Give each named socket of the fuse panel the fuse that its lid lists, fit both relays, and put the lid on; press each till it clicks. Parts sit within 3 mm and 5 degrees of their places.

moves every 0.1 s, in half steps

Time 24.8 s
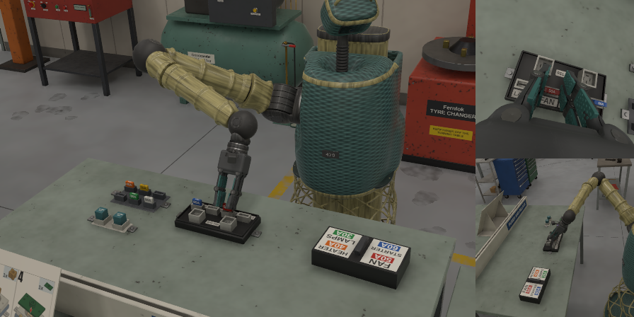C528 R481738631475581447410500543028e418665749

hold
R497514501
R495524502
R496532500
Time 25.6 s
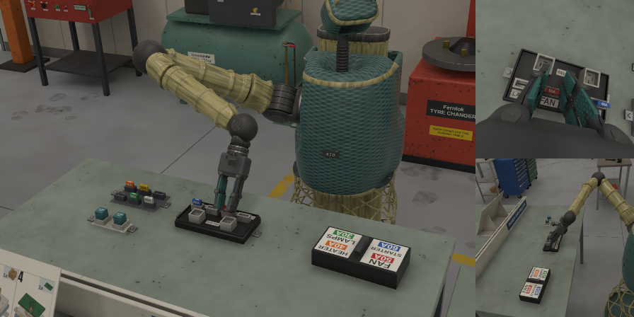C528 R481740631475580446410501543028e417666749

R500496500
R500492500
hold
hold
R502492501499500502510
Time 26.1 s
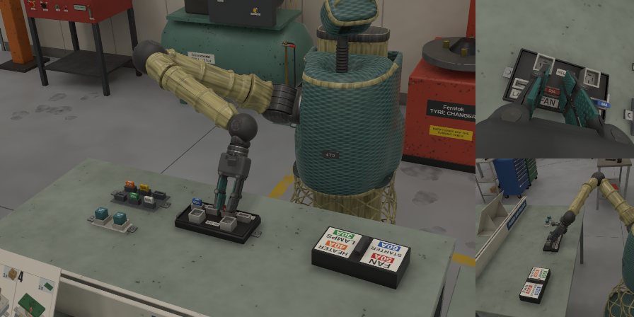C528 R481740631475581447410500543028e418665749

hold
hold
hold
hold
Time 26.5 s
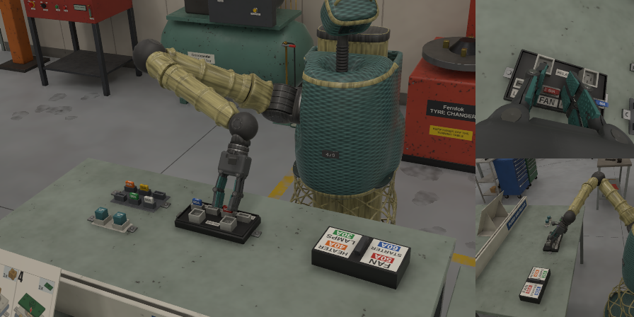C528 R481739631474581447410500543038e418665749

hold
hold
R500480500
R496460503
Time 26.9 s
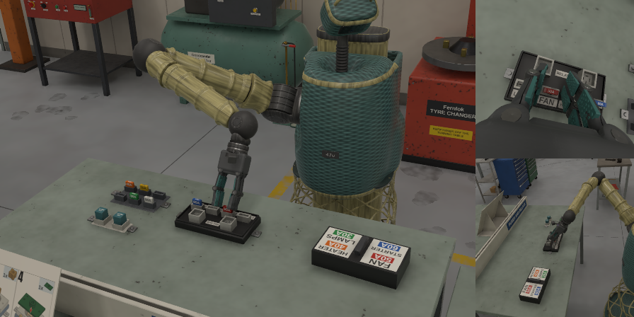C528 R481736631474581447410500543038e418664749

R477454516e486506540
R451464530
R427480543
R415490551
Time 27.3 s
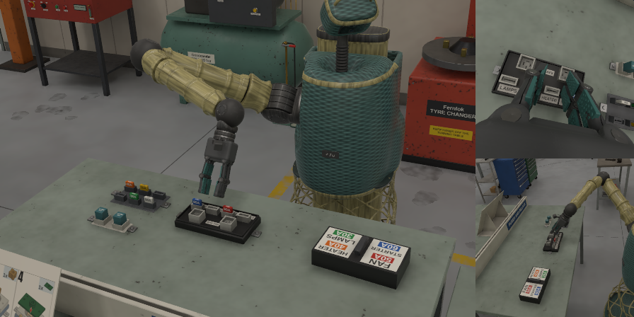C528 R470730638474581447410500543038e413668762

R413494554500500500500
R412500556500500500503
R410502555
R408500554
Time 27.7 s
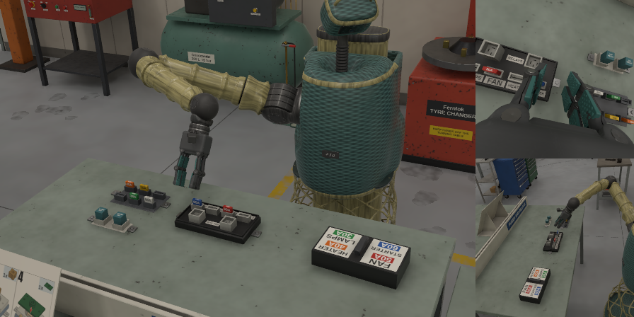C528 R453730648475580446410501543041e406683783

R411500553
R411500553
R411500553
R411500553502500501503
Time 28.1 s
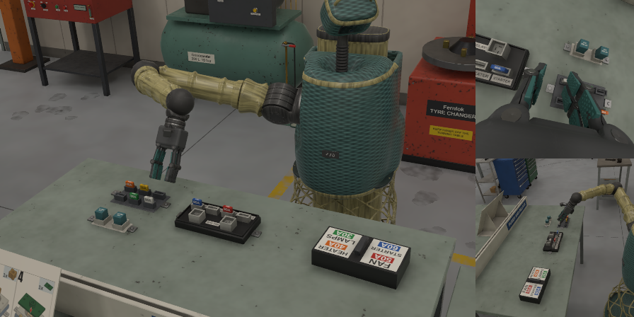C528 R431730662475580446410501543041e403702801

R411498553502500501503
R411500553502502501500
R413504554
R414512552
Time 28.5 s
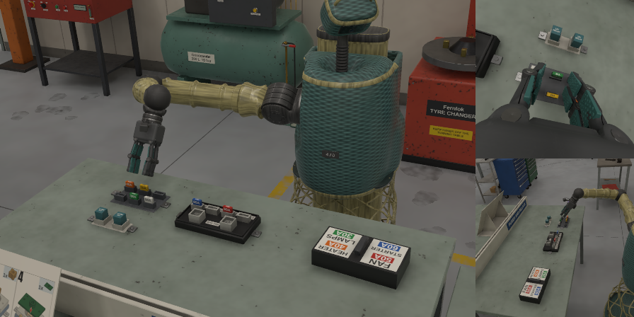C528 R412730673475581446410501543044e403721814

R423524548
R435538540
R460542523
R482538511
